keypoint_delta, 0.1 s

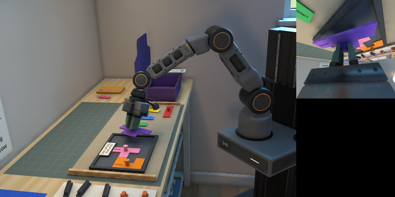R -98 548 1170, -28 91 -30, 73 0 -68, 16. Base. Camera 1451, -2 35 94, 100 6 0

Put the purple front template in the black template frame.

R480505491523500476503500503 B500500500
